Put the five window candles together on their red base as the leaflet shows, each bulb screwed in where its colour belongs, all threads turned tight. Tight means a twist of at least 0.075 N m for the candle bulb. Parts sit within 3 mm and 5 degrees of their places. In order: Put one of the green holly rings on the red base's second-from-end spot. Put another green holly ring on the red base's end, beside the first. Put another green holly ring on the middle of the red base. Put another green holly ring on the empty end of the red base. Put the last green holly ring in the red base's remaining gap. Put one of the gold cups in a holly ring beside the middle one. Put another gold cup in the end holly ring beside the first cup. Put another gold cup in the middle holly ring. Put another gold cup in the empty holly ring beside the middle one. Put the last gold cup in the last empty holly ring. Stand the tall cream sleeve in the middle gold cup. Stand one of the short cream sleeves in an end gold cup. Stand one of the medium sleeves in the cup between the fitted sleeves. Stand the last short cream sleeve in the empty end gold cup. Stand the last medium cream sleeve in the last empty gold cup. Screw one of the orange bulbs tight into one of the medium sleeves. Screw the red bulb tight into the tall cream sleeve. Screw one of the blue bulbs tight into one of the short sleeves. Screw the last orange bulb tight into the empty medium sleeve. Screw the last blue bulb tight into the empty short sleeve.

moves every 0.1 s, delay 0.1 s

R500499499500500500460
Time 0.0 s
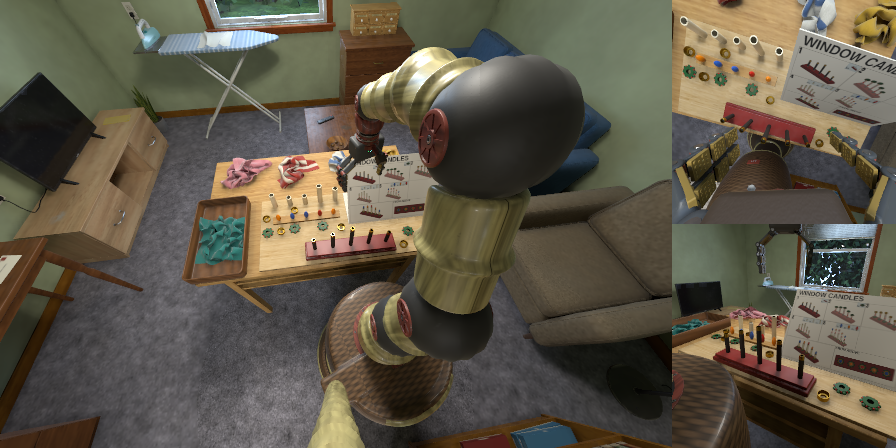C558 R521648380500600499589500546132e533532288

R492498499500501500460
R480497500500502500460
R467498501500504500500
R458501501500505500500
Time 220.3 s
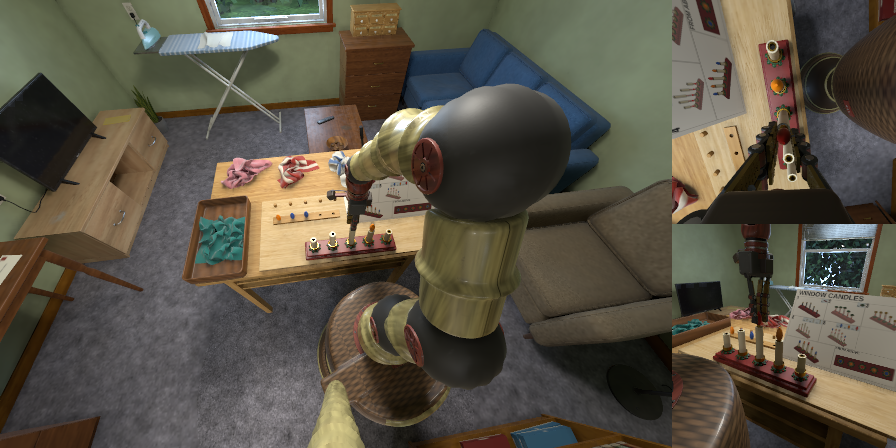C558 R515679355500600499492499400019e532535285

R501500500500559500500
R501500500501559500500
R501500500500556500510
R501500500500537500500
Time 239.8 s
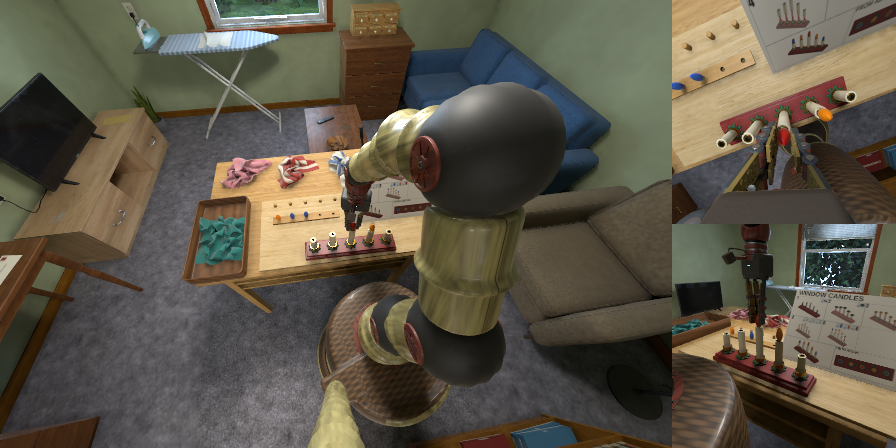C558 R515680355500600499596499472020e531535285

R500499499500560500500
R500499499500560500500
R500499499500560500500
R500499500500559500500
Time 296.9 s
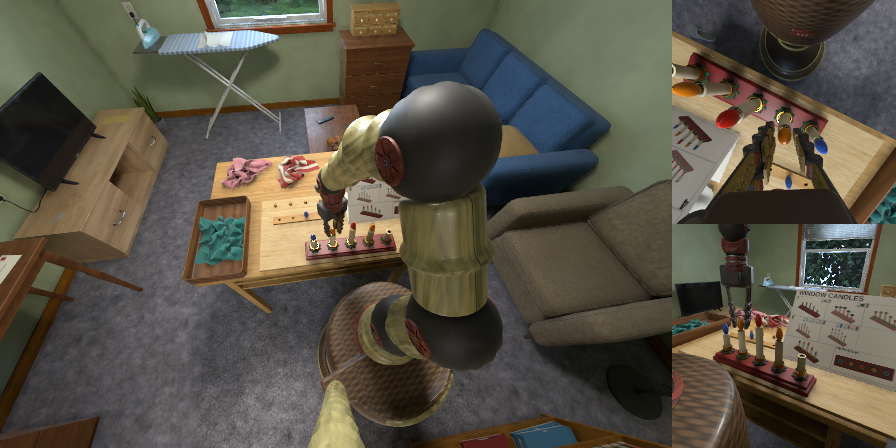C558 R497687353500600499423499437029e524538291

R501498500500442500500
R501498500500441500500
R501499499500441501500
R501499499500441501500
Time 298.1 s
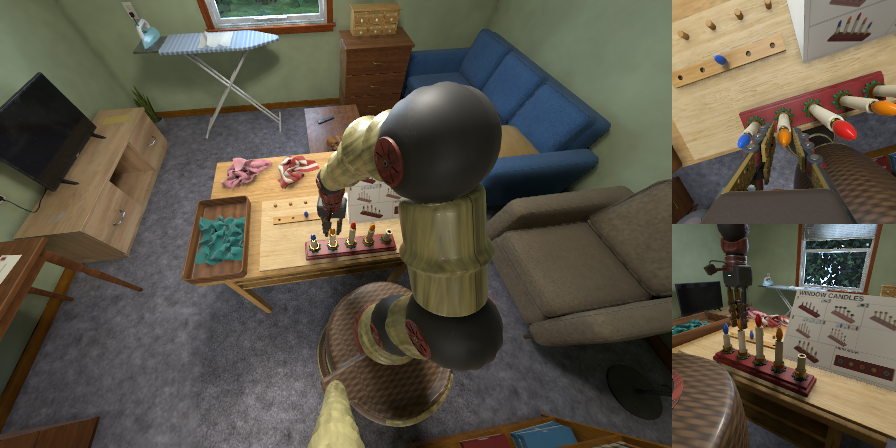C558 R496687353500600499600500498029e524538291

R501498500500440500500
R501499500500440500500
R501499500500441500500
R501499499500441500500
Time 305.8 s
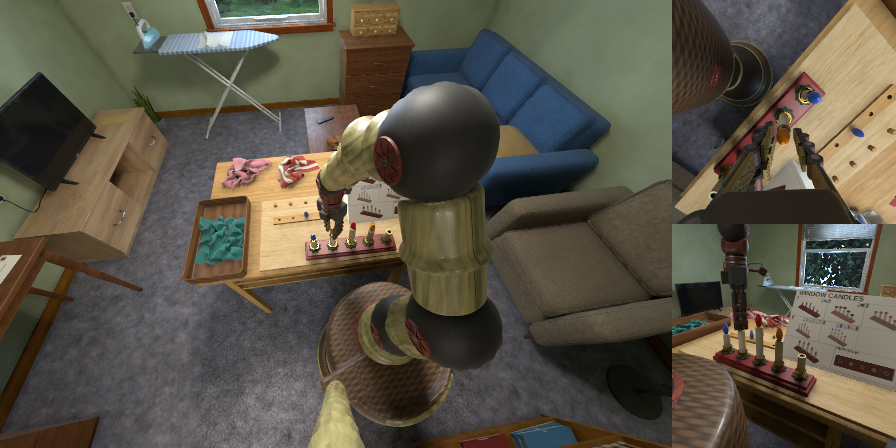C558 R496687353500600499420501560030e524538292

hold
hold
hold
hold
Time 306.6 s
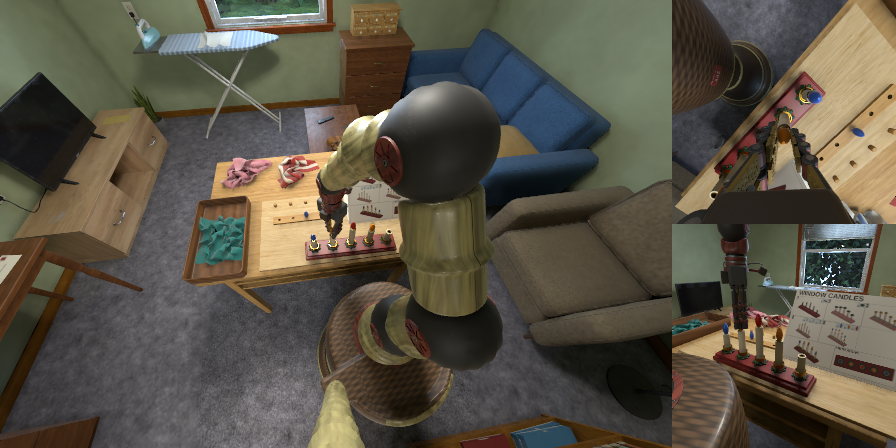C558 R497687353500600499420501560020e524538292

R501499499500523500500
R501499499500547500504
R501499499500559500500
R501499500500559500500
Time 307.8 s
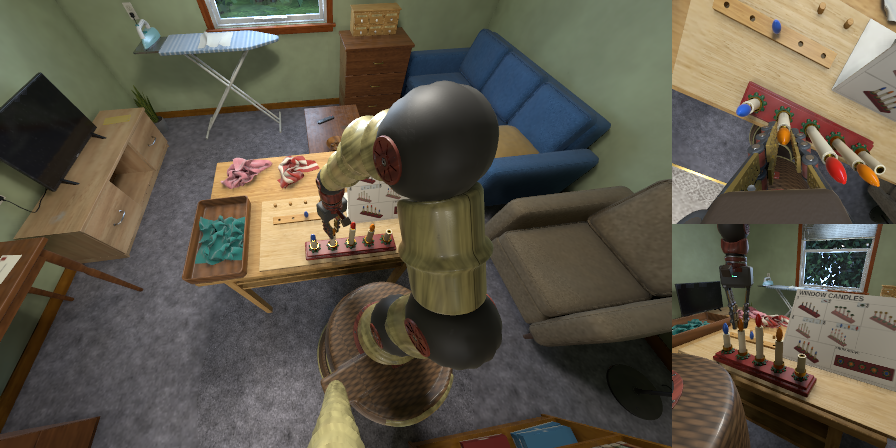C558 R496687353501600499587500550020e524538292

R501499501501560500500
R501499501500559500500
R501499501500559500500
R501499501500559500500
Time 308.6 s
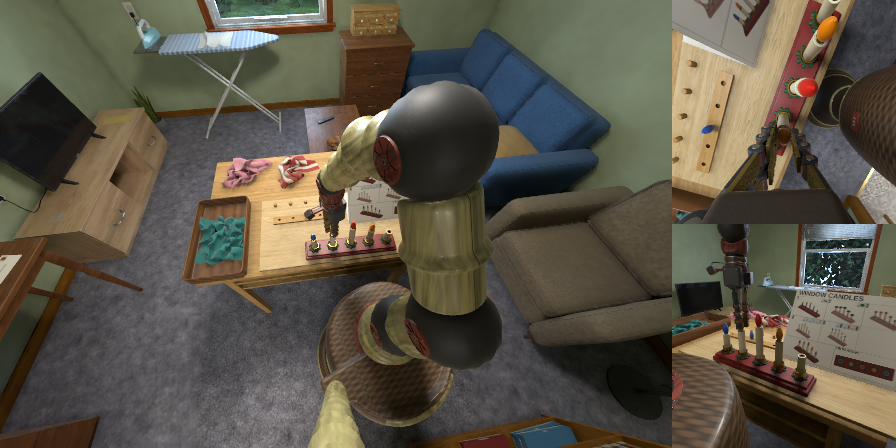C558 R496688353500600499542499409021e524538292

R501499500500560501500
R501499500500560500500
R501499500500560500500
R501499500500556500500
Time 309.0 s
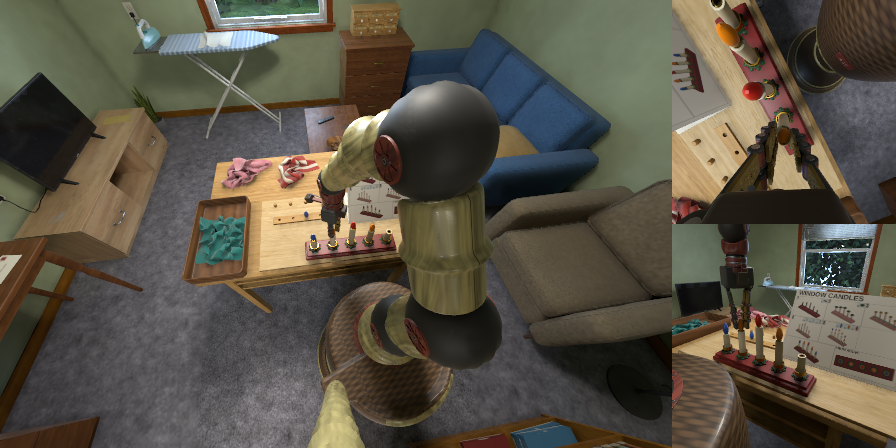C558 R496688353500600499461499408021e524538292

R501499500500537500500
hold
R501499500500503500500
hold
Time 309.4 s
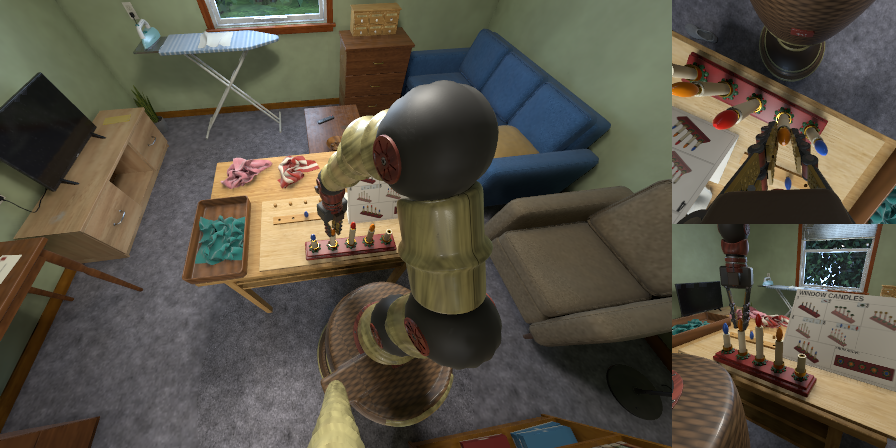C558 R496688353500600499420499440020e524538292

hold
R501499500501501500514
hold
R501499500500500500500
hold
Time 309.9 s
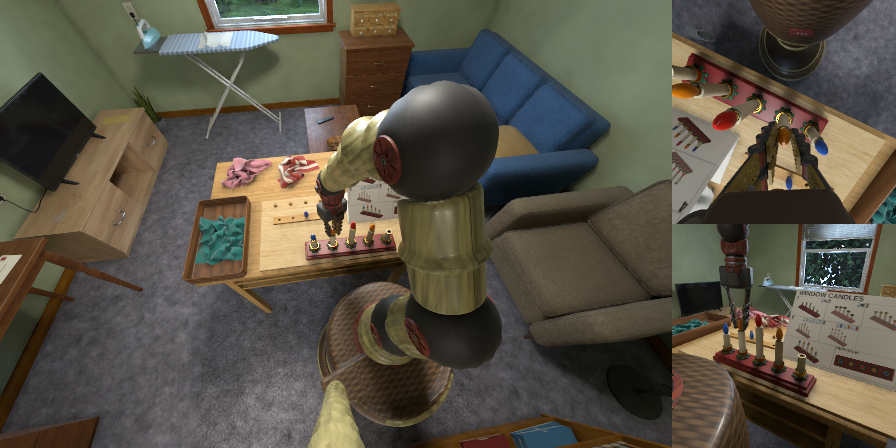C558 R496688353500600500419500441020e524538292

hold
hold
hold
R502498499
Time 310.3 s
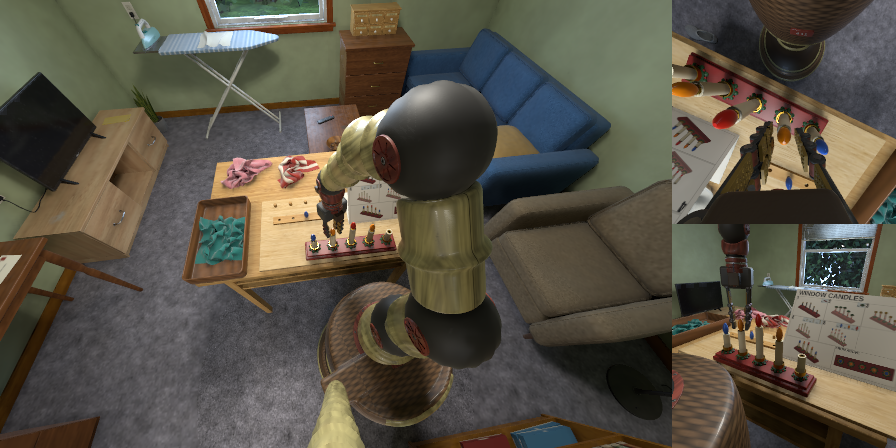C558 R496688353500600499419499441034e524538292

hold
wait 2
R501488499
R500478500500498500504
R497472504501492500500
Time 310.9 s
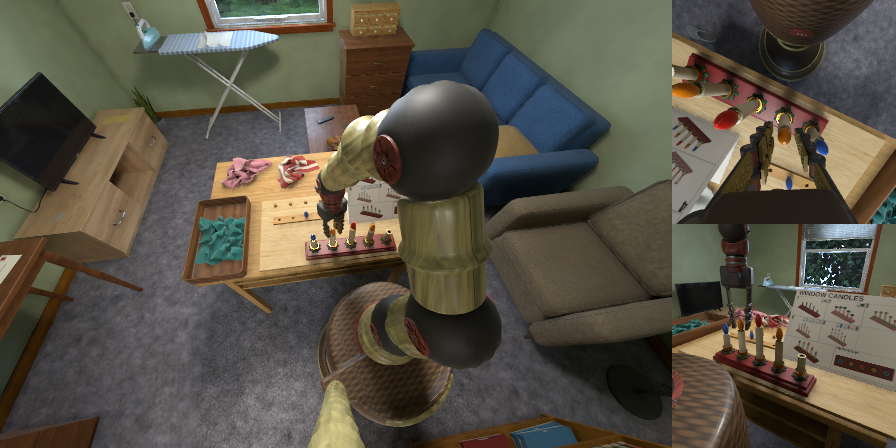C558 R497687353500600499419499441034e524538291

R494477508500484500500
R489488516500473500500
R485501522499463500500
R481511525500456500500
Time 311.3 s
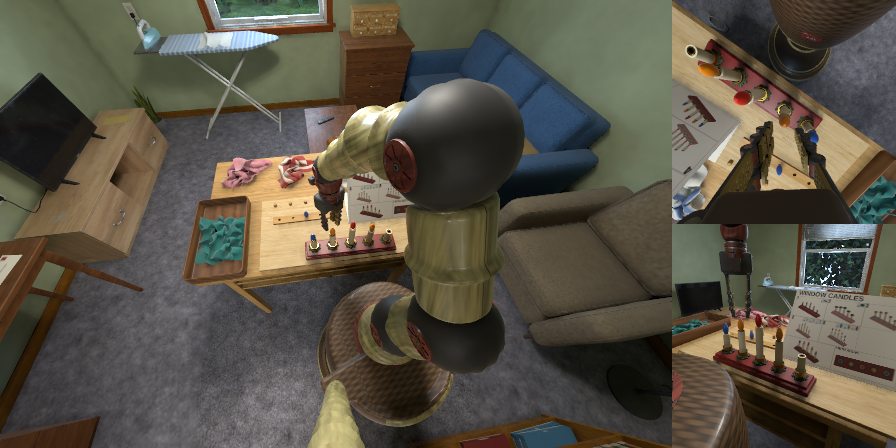C558 R493678357500600500434500425035e525536289

R480515527500453501500
R480516526501451501500
R480516526501451501500
R480516526501451501500
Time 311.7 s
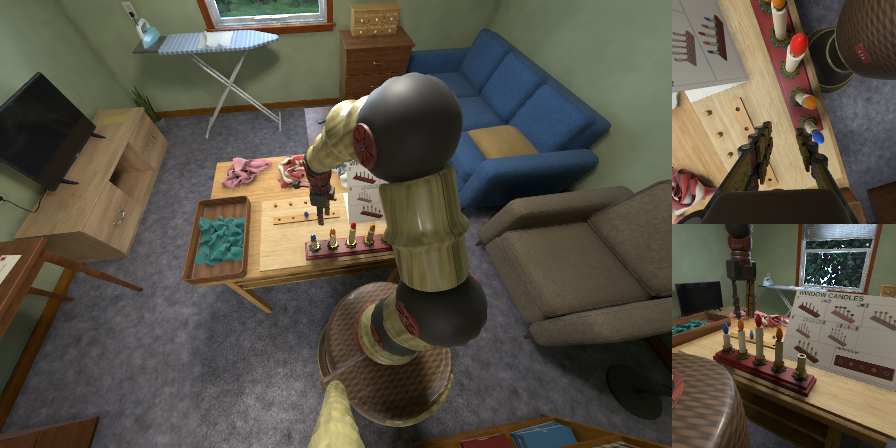C558 R486684367500600499493499400038e519541301

R480517527501451500500
R480517527501451500500
R480517527501451501500
R480516527500451501500
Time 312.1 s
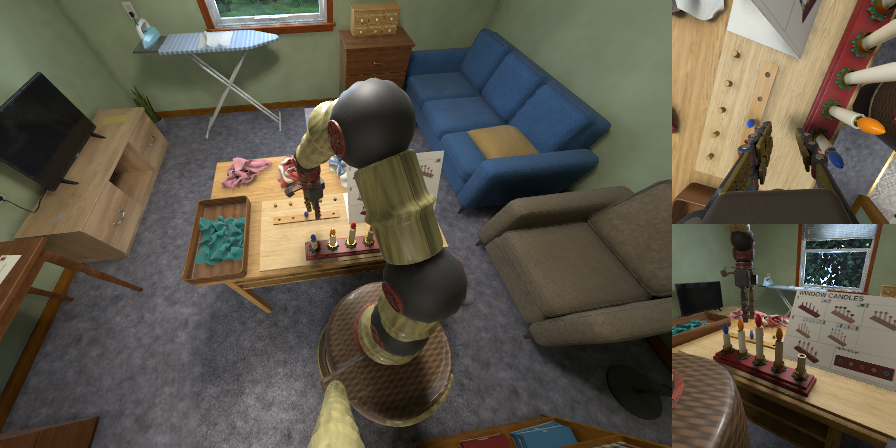C558 R477692378501600499558499419038e511548312

R480516527501451501500
R481515526501453501500
R484515522501457501500
R489514515501465501500
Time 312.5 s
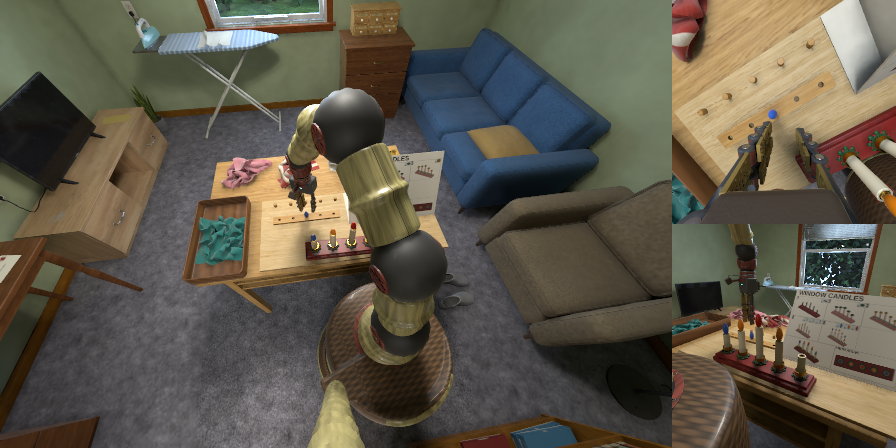C558 R468699389500600499596499474038e505556323

R495514507501474501500
R499508502501485501500
hold
hold
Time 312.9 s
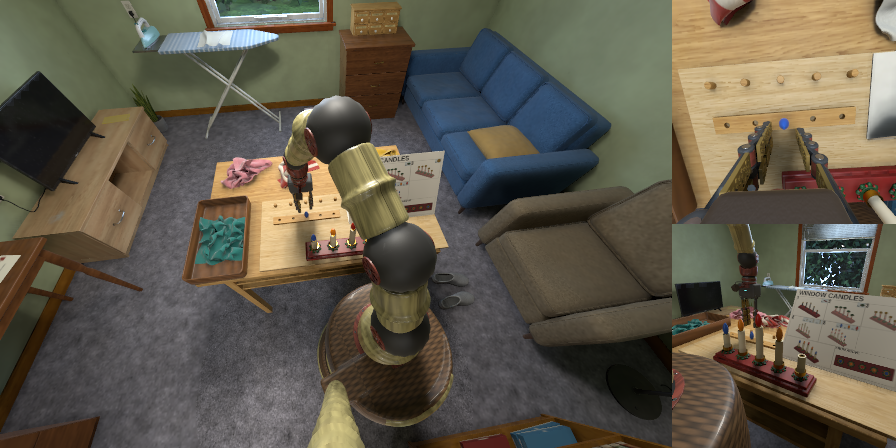C558 R465705393500600499599500512038e502561327

hold
R502499500500500500500
hold
hold
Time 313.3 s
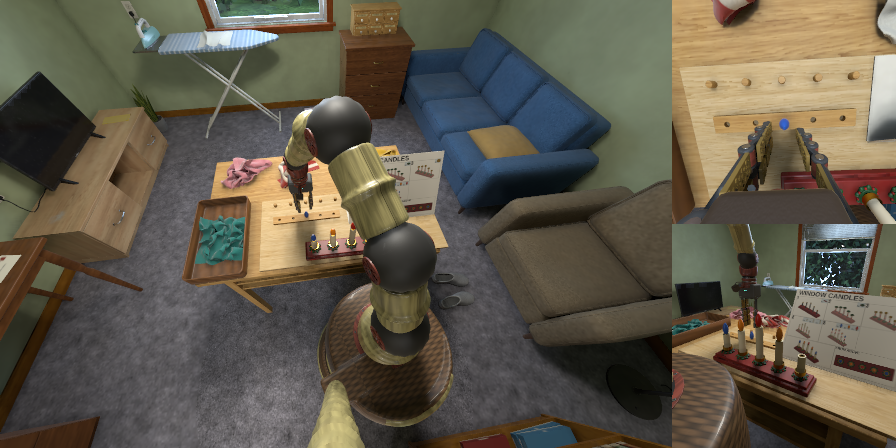C558 R465705393500600499599500513038e502561328

R501498499
hold
hold
hold
hold
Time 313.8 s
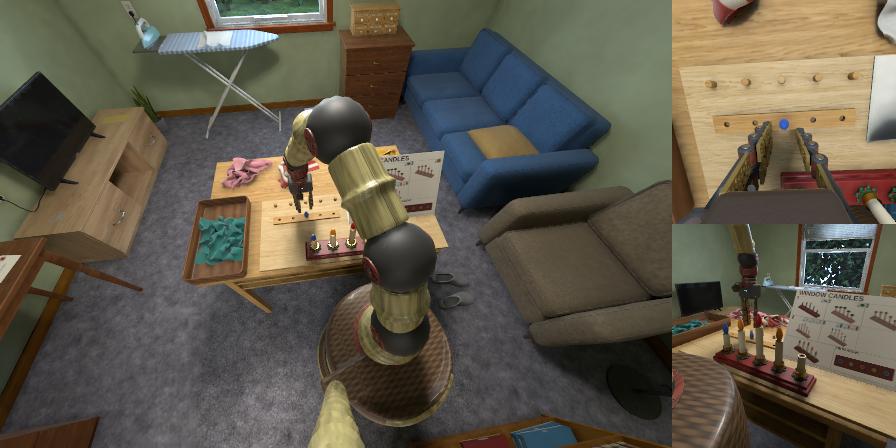C558 R465705393500600499599500513038e502561327

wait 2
R501508499
R501518499
R501527499
R501526501
R502524499
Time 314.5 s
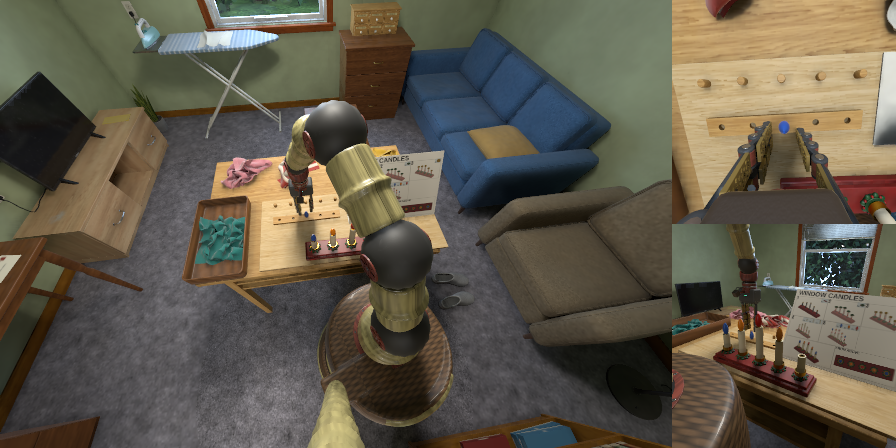C558 R465711393500600499599500513038e500565330

R502518499
R501509499
hold
R501498500
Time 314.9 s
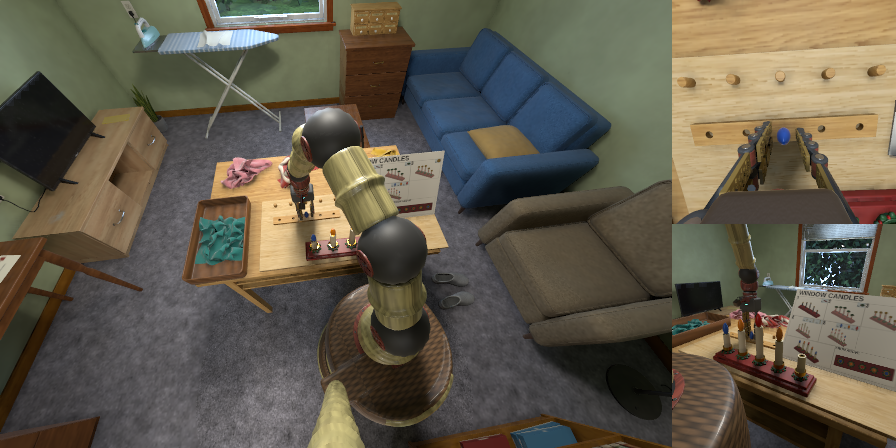C558 R465720393500600499599500513038e498570333

R502498499500500500472
hold
R501498500
hold
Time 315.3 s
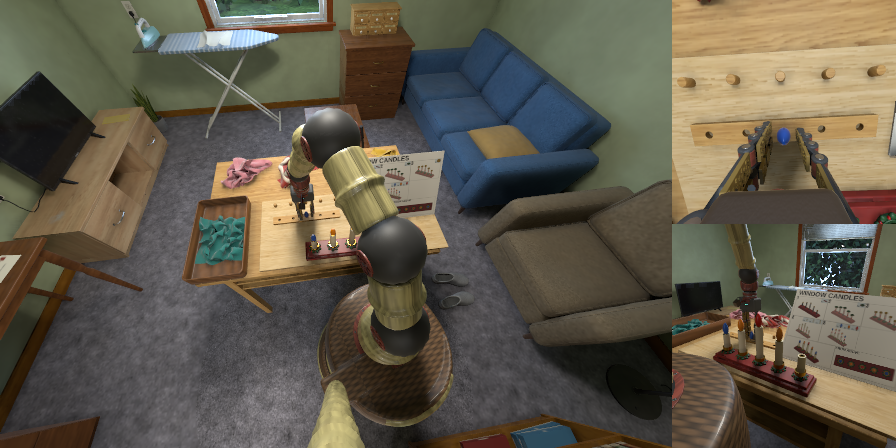C558 R465720393500600499599500513038e498570333

hold
hold
hold
hold
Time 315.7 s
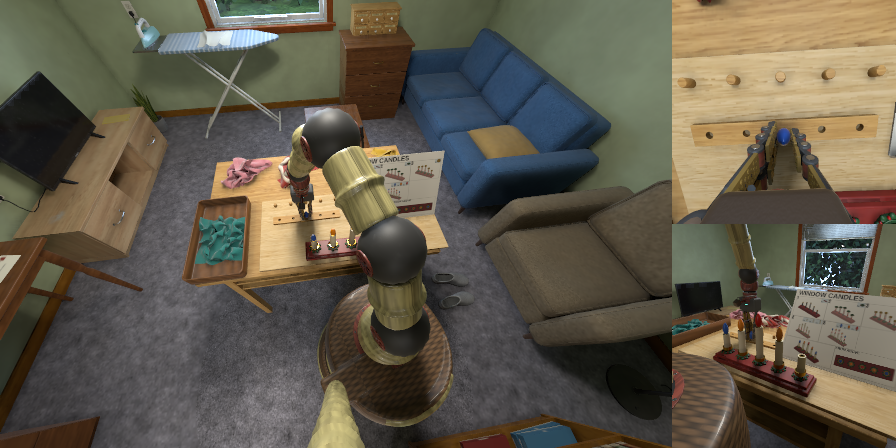C558 R465720393500600499599500513020e498570333

hold
hold
R501488500
R502475499
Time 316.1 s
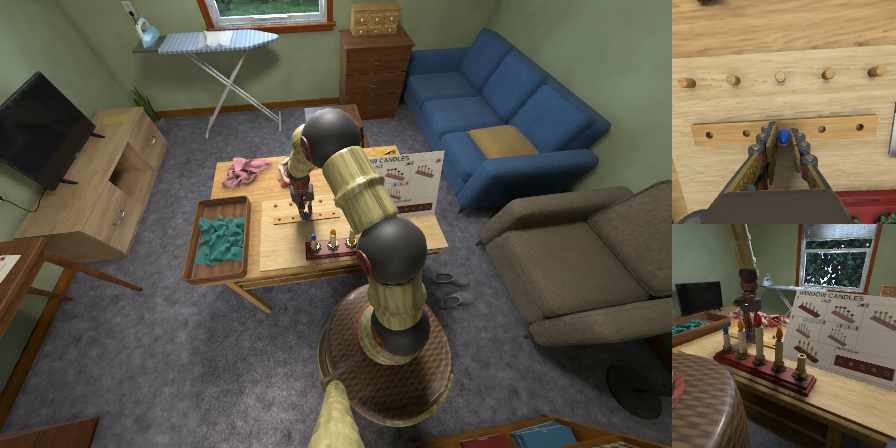C558 R465719393500600499599500513019e498570333

R504461500500498500500
R510456498500494500500
R522457498500486500500
R535462498500477500500
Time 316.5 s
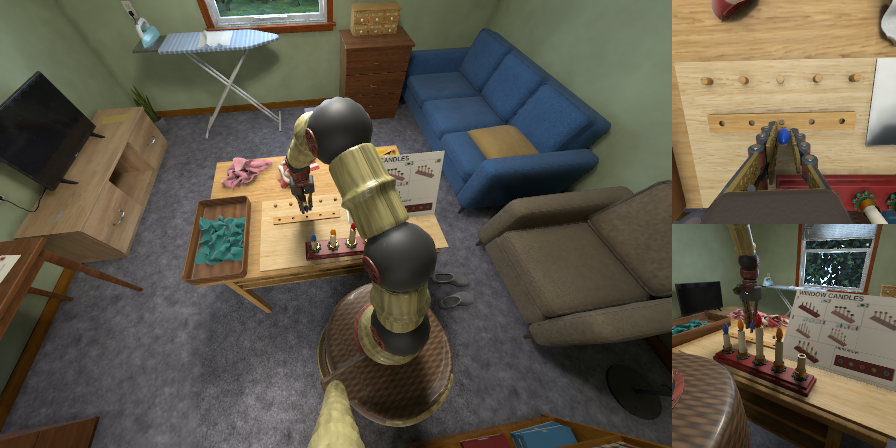C558 R467705393499600500598500519019e502562328

R547472498499468499500
R555481497499463499500
R559487496500460499500
R559488496500459499500
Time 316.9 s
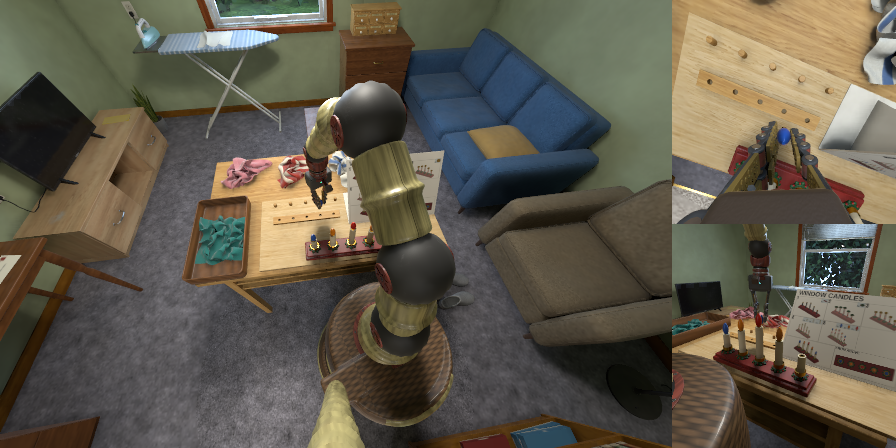C558 R486694392499600499580501560019e513553322

R559488493500458499500
R559489489500457499500
R558489484500457499500
R556488479500457498500
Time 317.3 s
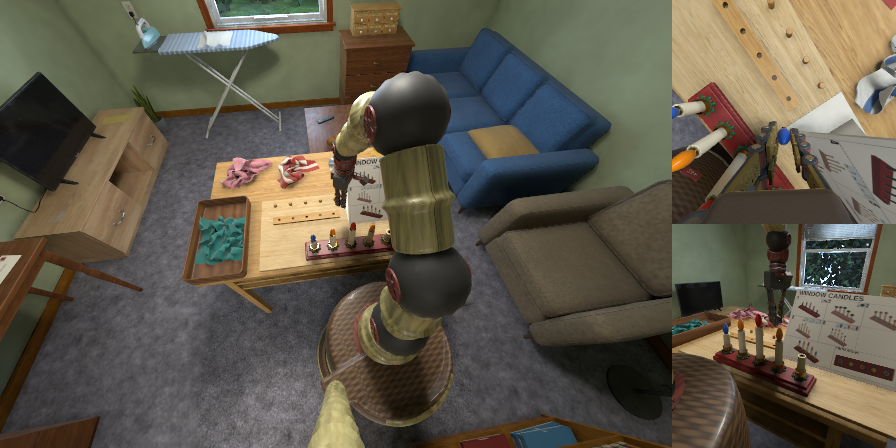C558 R509690389499600500533501594019e524548316

R553488474500457498500
R550488470500457499500
R548489466500458499500
R547489464500459499500
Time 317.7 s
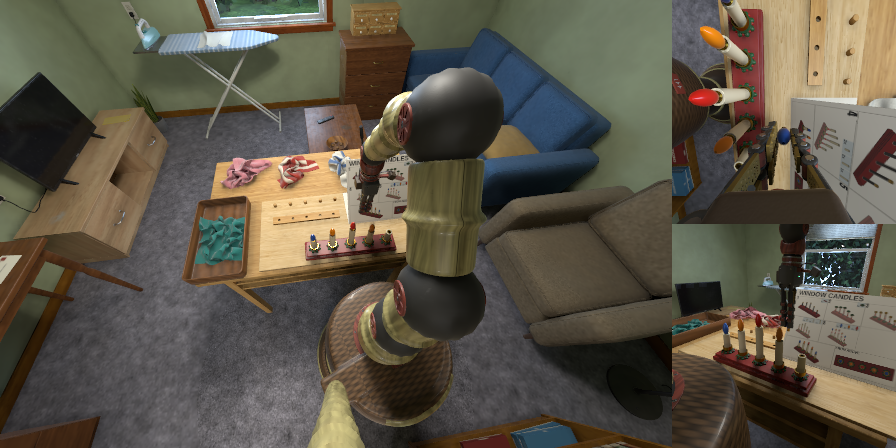C558 R529686379499600500474500597019e533542307

R546489464499460498500
R543489465499461498500
R536491470499467499500
R528495476499473499500
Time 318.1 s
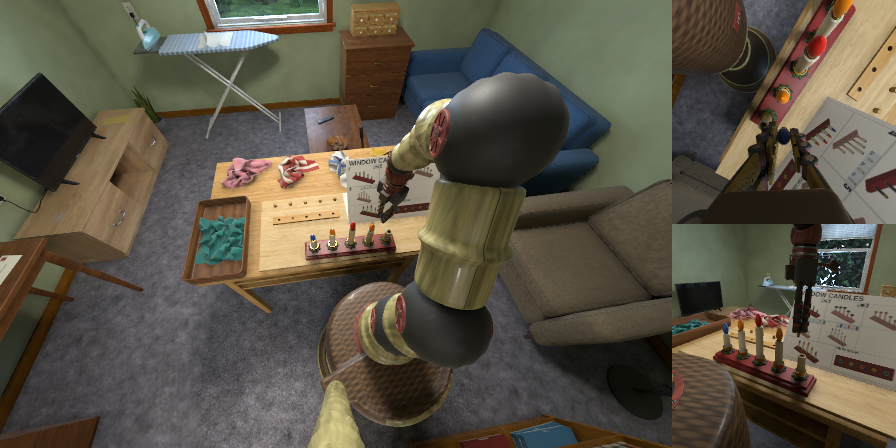C558 R547682366499600500427499569019e539538295

R518502485499479499500
R510507492499484499500
R504507496499491499500
hold
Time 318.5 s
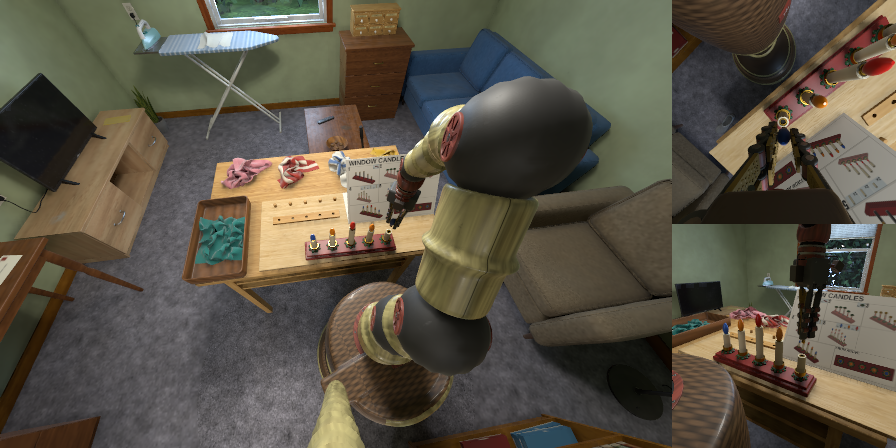C558 R554683361499600499412500547019e541537291

hold
R500498498501500500500
hold
hold
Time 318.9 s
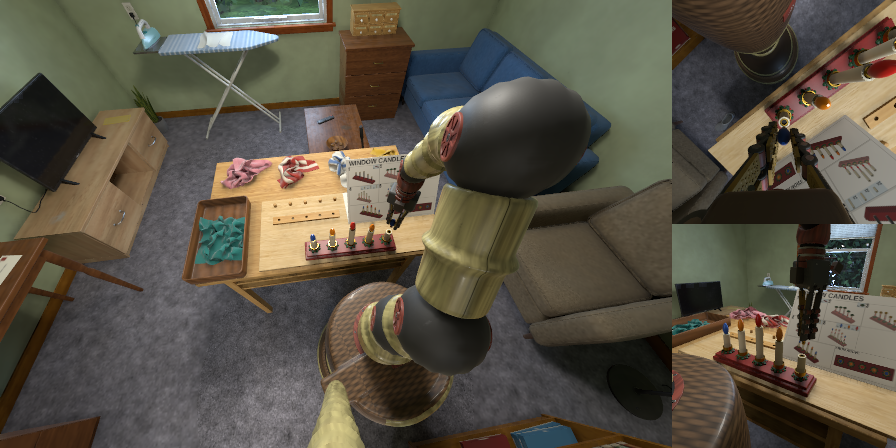C558 R554683361500600499411500546019e541537291

hold
hold
hold
R499498498
hold
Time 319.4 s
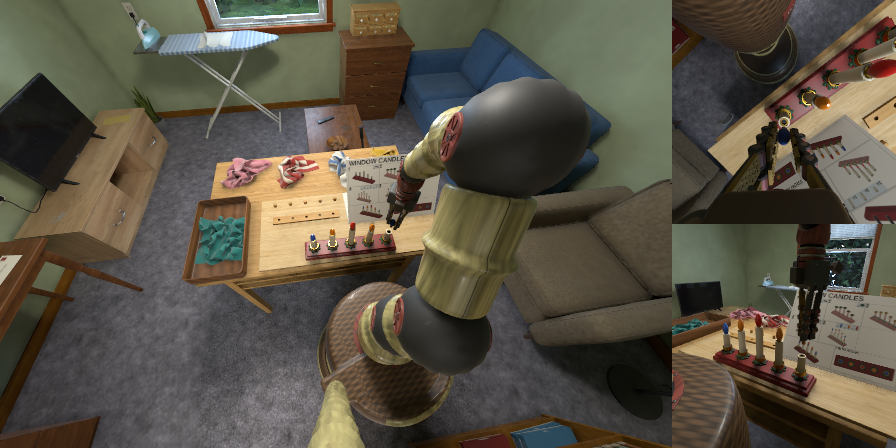C558 R554683361500600499411500546019e541537291

hold
R499499499
hold
hold
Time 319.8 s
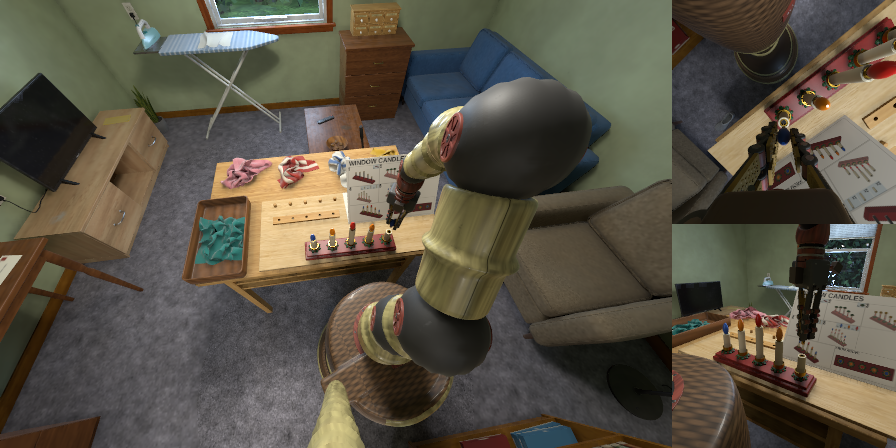C558 R553683360500600499411500546019e541537291

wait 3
R500506499
R500513499500499500500
R500517498
R500515499
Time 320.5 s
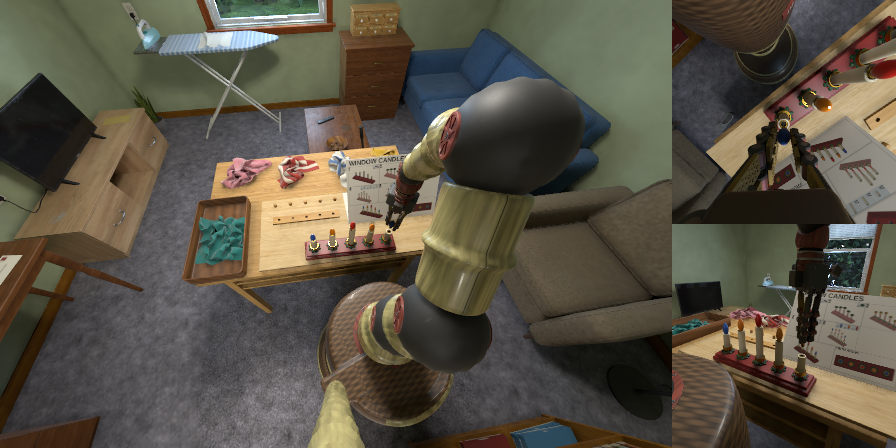C558 R553686361500600499411500546019e541538294

R500512498
R500508498
R500506499
R500505499
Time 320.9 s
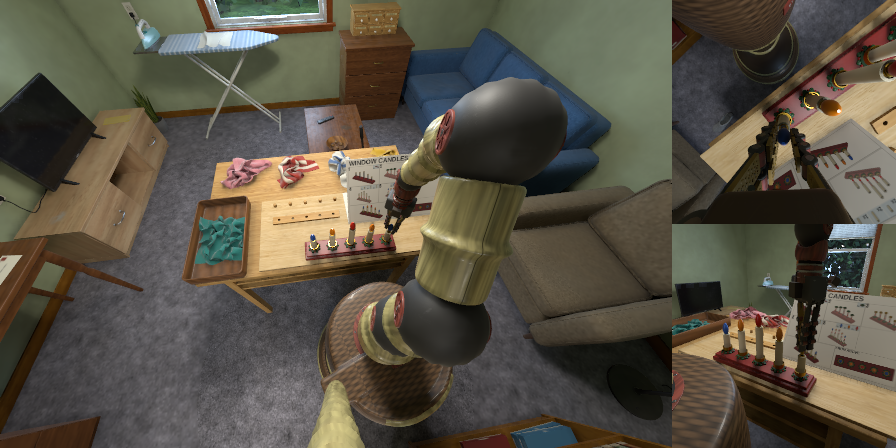C558 R553692360500600499411500545019e542540297

R499503499
hold
hold
R500500499500523500500
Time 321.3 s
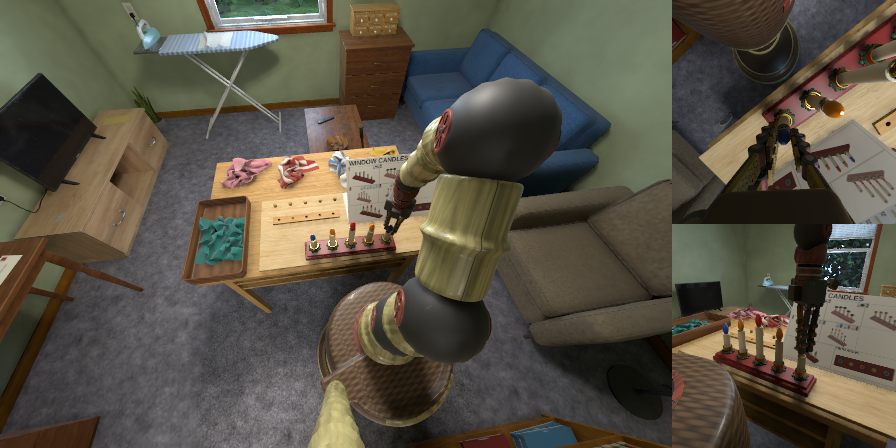C558 R553693360500600499411501545019e542541299

R500500499500545500500
R500500499501558500500
R500500499501559500500
R500500499500559500500
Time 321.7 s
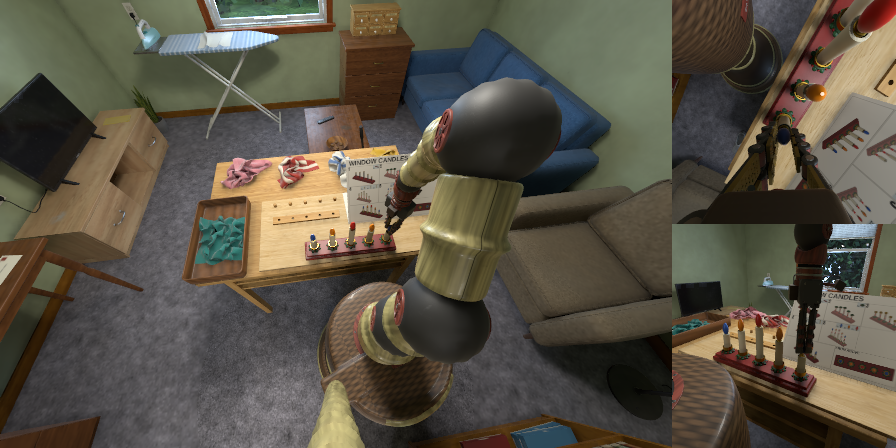C558 R553693360500600499443501582019e542541299

R500500499500559500500
R499500499500559500500
R499500499501560500500
R499500499501560500500
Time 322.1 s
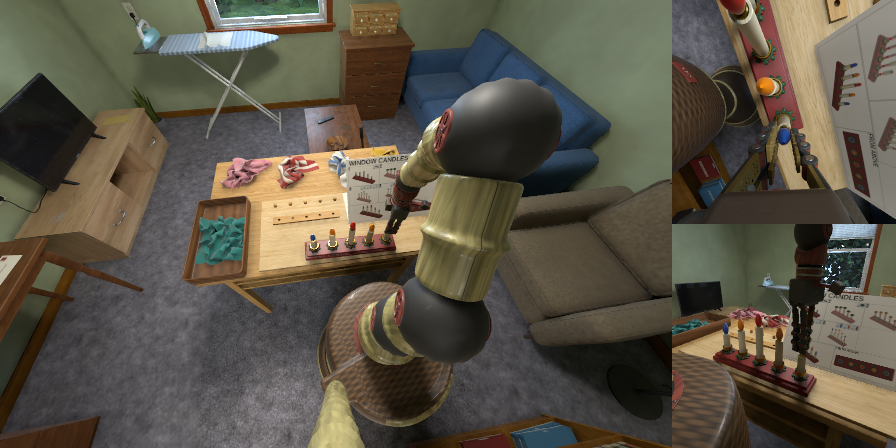C558 R553693360500600499521501598019e542541299

R499500499500559500500
R499500500500559500500
R499500499501559500500
R499500499501559500500
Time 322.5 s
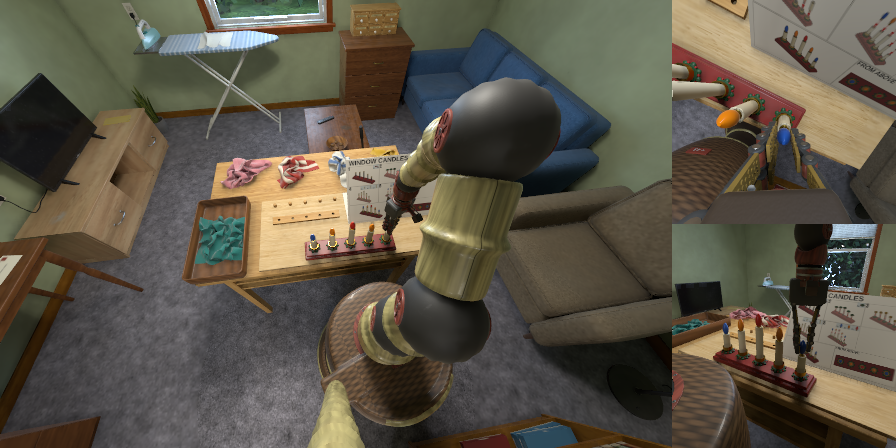C558 R553694360500600499586501550019e542541299

R499500500501559500500
R499500500500560500500
R499500500500560500500
R499500500501559500500
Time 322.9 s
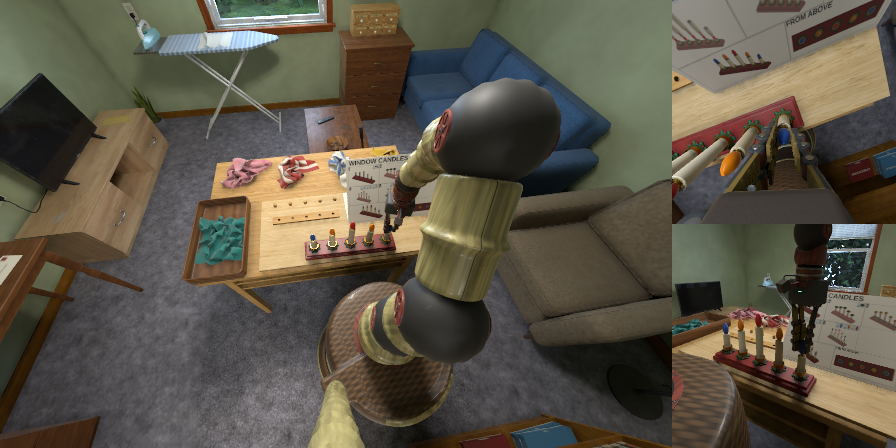C558 R553694360500600499596500471019e542541299

R499500500501559500500
R499500500501559500500
R500500500500560500500
R500500500501559500500
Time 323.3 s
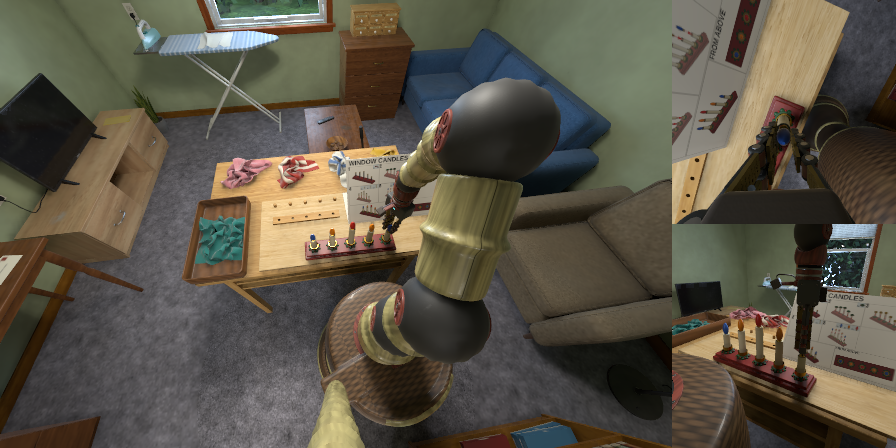C558 R553694360500600499544499410019e542541299

R500500500501559500500
R500500500501559500500
R500500500500560500500
R500500500500560500500
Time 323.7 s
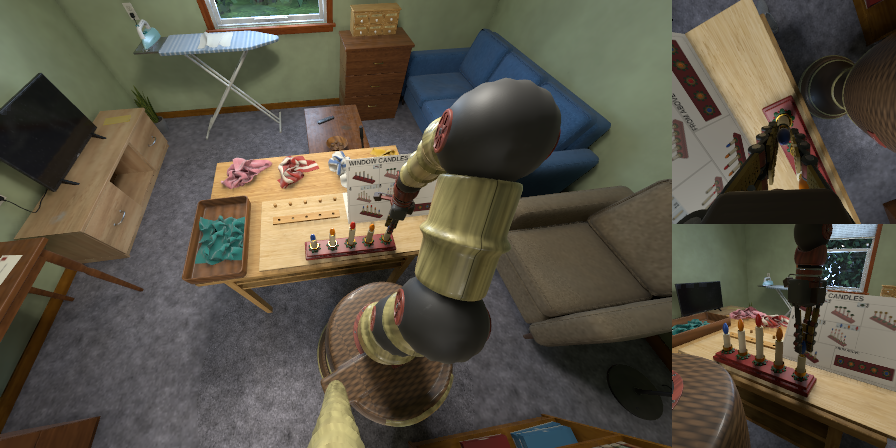C558 R553694360500600499464499407019e542541299

R500500500500559500500
R500500500501559500500
R500500500500556499510
R500499500500537500500
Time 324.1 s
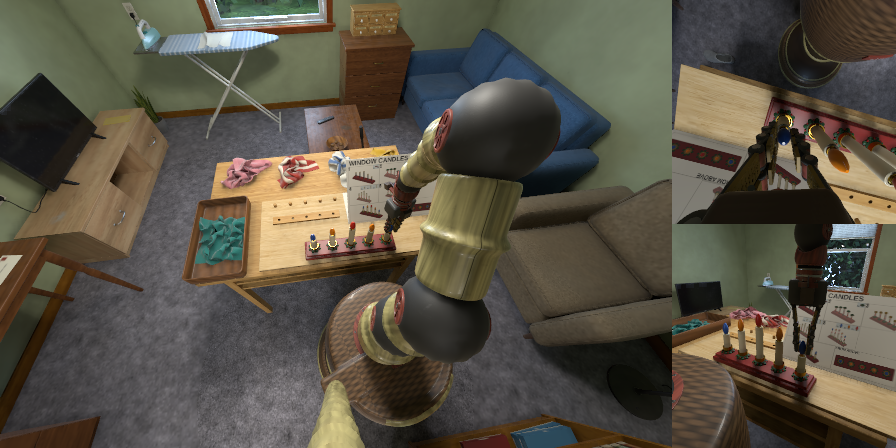C558 R553694360500600499407499464019e542541299

hold
R500499499501503500500
hold
hold
